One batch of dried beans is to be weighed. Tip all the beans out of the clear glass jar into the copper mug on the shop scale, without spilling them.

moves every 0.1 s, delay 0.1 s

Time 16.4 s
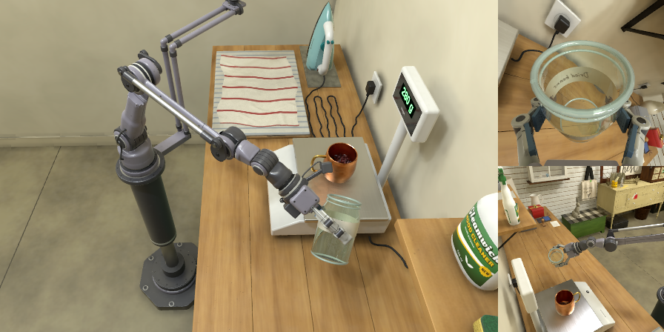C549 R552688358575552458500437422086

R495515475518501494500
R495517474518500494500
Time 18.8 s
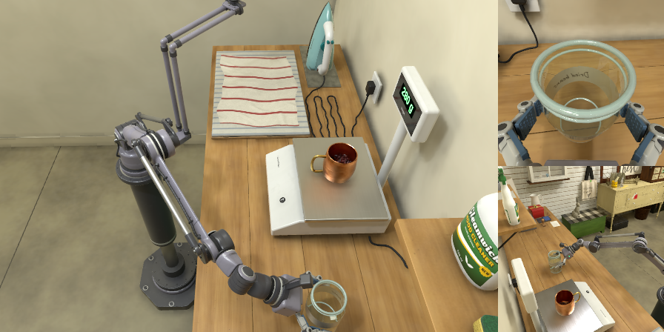C549 R548724328586550493492500400106

R480488502500500501500
R470482503501500503500
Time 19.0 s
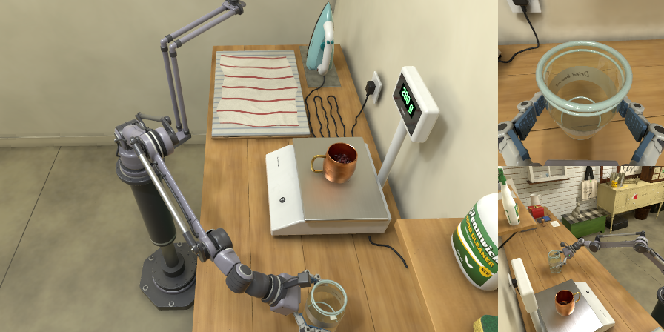C549 R546722329586550493492500400106

R464477505501500506500
R463476506501501509500
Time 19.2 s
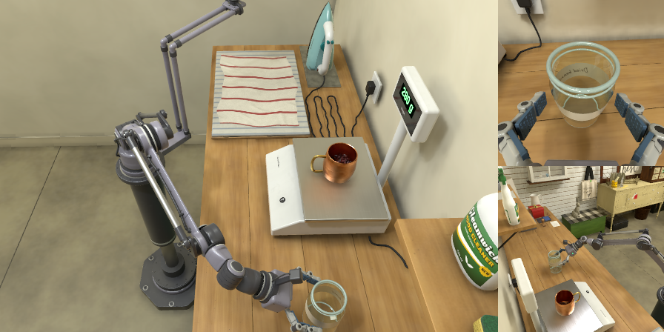C549 R539718329585552493492500400106

R466477506501502512500
R470478507502503514500
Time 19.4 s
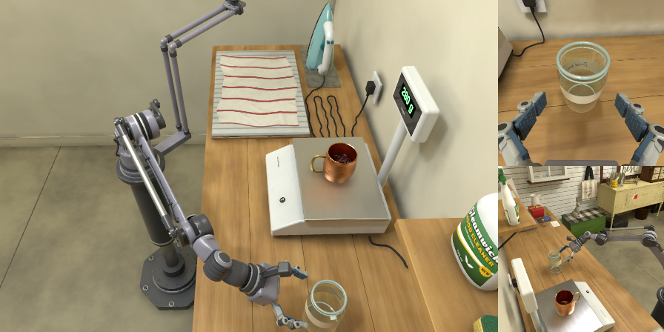C549 R531713331582557493491500400106

R474480507502505515500
R478482506502506515500
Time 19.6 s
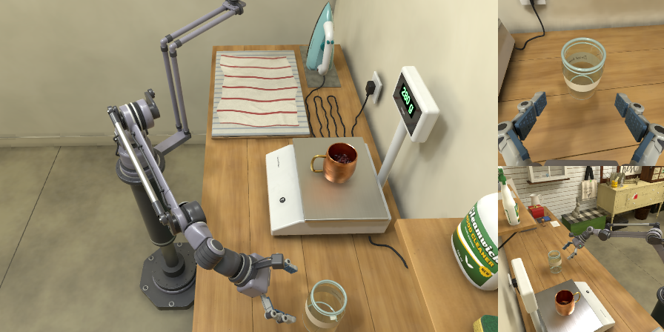C549 R524708332575565492489500401106

R481483506503507514500
R483484506503508513500
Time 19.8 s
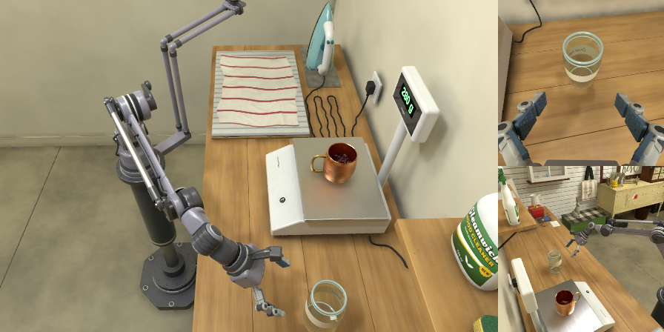C549 R519704333567574490485500401106

R486487506502508511500
R491491504502506508500
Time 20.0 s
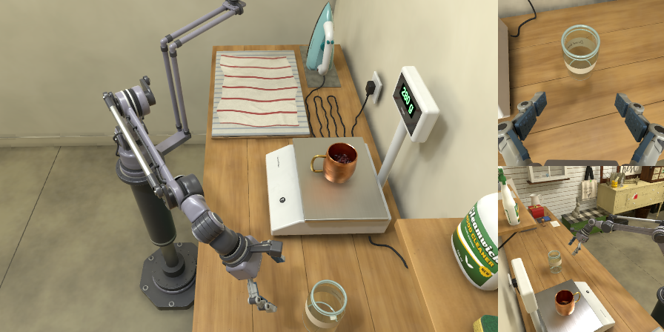C549 R515701334558580487479500402106

R495494502501504504500
hold
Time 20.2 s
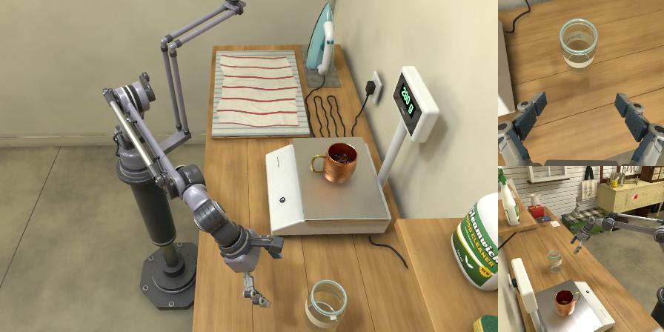C549 R513699335552584486474500403106

hold
hold
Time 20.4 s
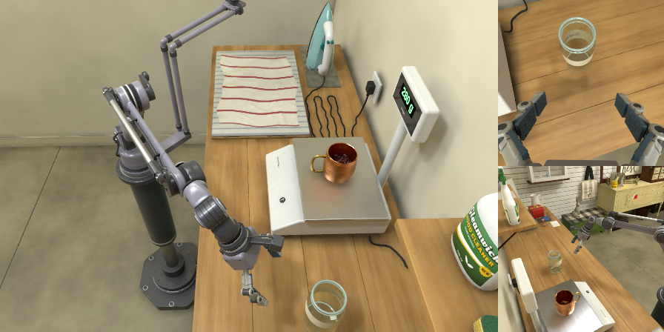C549 R512698336551585485472500404106

hold
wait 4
R500500500500500501500
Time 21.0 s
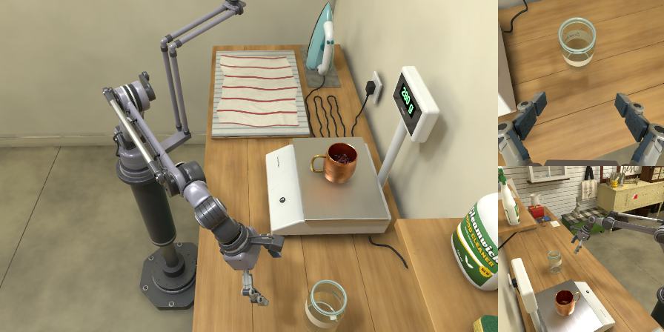C549 R513698336551585485472500404106

hold
hold
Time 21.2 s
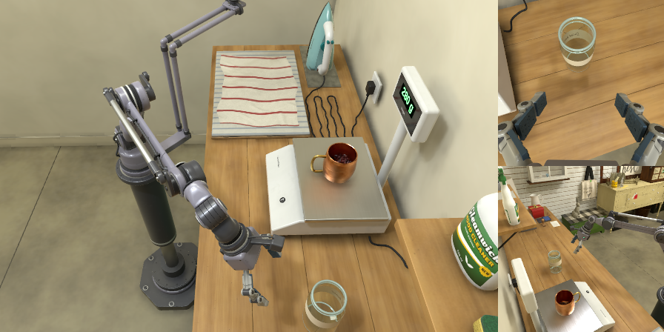C549 R513698336551585485472500404106

hold
hold
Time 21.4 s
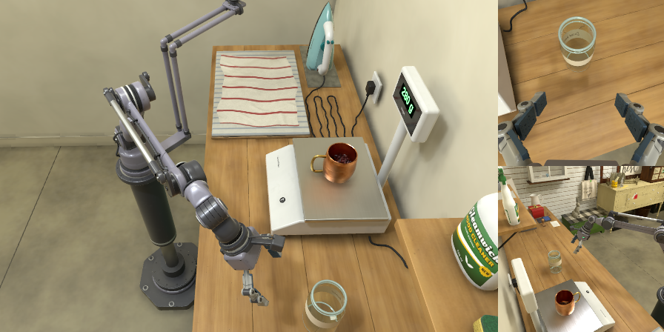C549 R513698336551585485472500404106

hold
hold
